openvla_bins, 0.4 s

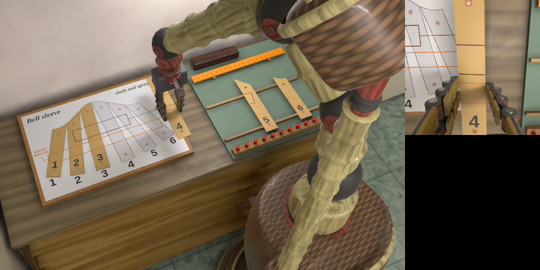R -95 -79 1476, -2 57 82, 90 -34 26, 42. Base. Camera 1291, 3 -57 -82

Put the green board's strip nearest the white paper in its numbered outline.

55 145 126 127 126 125 79 128 128 128
